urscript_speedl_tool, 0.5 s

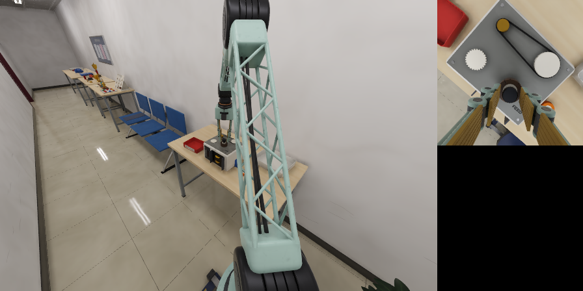R 41 573 935, 0 100 0, 99 0 -15, 40. Camera 806, 0 56 83, 100 0 0

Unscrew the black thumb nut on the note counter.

speedl(in_tool([0.000, 0.000, 0.000, 0.00, 0.00, 1.49]), a=5)
rq_move(197)
